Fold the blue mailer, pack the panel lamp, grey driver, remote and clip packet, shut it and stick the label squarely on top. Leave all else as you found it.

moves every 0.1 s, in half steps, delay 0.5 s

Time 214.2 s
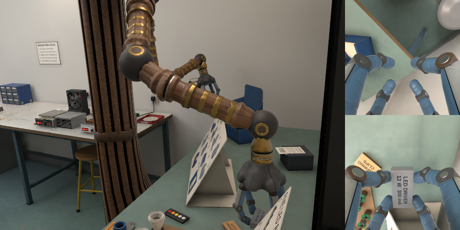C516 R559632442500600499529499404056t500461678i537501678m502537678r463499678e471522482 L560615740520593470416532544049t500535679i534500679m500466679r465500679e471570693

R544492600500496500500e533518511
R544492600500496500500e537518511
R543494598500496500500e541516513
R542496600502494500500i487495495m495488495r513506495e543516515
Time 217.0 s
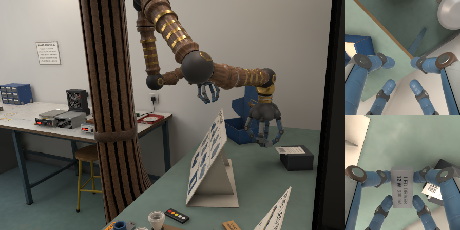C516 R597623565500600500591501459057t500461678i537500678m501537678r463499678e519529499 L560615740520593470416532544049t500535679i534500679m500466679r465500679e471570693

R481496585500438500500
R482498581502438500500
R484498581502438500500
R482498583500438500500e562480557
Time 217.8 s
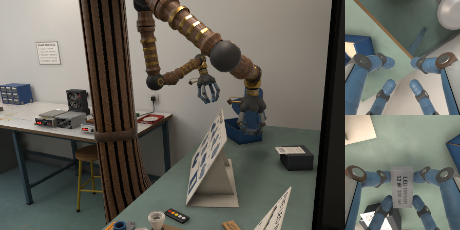C516 R593623603500600500587500549057t500461678i537500678m501537678r462500678e545523513 L560615741520593470416532544049t500535679i534500679m500466679r465500679e471570693

R482498605500486500500e531512593
R488496605e523514594
R494498606502500498500e520512598
R500500606e516510600
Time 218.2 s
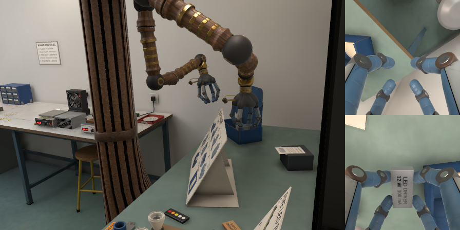C516 R589623623500600500557500582057t500461678i537500678m501537678r462500678e558519527 L560615741520593470416532544049t500535679i534500679m500466679r465500679e471570693

R508506605e512508605
R516514600e508504607
R524530584
R525546566
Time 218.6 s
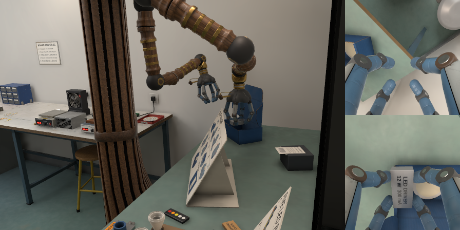C516 R586623647499600499549501587057t500461678i537500678m501537678r462500678e565521547 L560615741520593470416532544049t500535679i534500679m500466679r465500679e471570693

R515558535
R507560511
R504550498
R500540496e490510519
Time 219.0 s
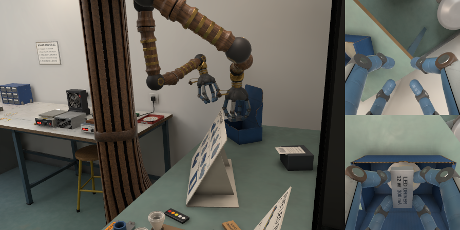C516 R588625667499600499549501587057t500461678i537500678m501537678r462500678e568522570 L560615741520593470416532544049t500535679i534500679m500466679r465500679e471570693

R500534498
R500530498
R498518496
hold
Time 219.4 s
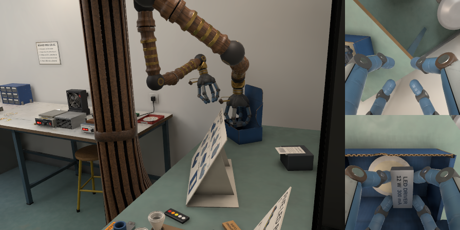C516 R592639677499600499549501587057t500461678i537500678m501537678r462500678e565526585 L560615741520593470416532544049t500535679i534500679m500466679r465500679e471570692

hold
R498498498
Rt500507497i491496497m496491497r510504496
Rt500502499i497498499m498497499r503502499
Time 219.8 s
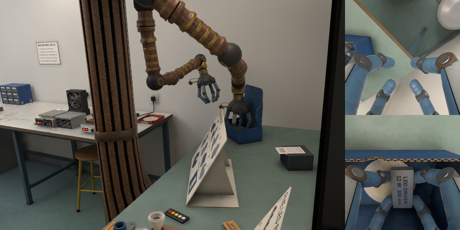C516 R592646677500600500549500587057t500461678i537500678m501537678r462500678e562529588 L560615741520593470416532544049t500535679i534500679m500466679r465500679e471570692

Rt500499500i501500500m500501500r499500500
Rt500499500m500501500
Rt500498500i502499500m499502500r498501500
Rt500497500i502499500m499502500r497501500
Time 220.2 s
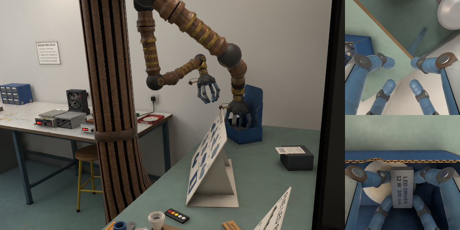C516 R592646677500600500549500587057t500461678i537500678m501537678r462500678e562529588 L560615741520593470416532544049t500535679i534500679m500466679r465500679e471570692

Rt500495500i504499500m499504500r495501500
Rm499504500
Rt500499500i503500500r496500500
Ri503500500m499503500
R498496498t500500501
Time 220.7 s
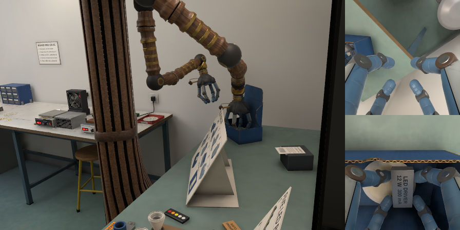C516 R592646677500600500549500587060t500459678i539501678m502539678r461499678e562529588 L560615741520593470416532544049t500535679i534500679m500466679r465500679e471570693

R498482498r499501500
R498466498t500499500
R496446498m500501500
R494434496
R496454496e517480489
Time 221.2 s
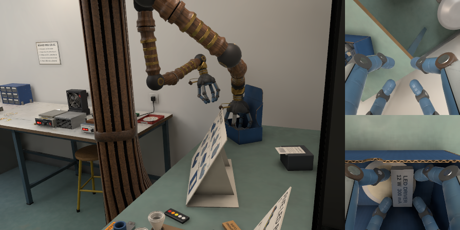C516 R592646677500600500549500587069t500455678i544501678m501544678r455499679e562529588 L560615741520593470416532544049t500535679i534500679m500466679r465500679e471570693

R498484498i501499500
hold
hold
hold
